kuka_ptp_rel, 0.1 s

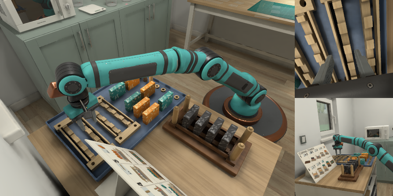R joints 20 48 36 0 96 68, 1017 -347 876, 0 -1 -100, 100 4 0, 44. Camera 1153 128 1436, -50 -51 -70, -71 71 -1

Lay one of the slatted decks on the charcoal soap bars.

PTP_REL {A1 -0.01, A2 -0.14, A3 1.14, A4 0.00, A5 -0.99, A6 0.01}
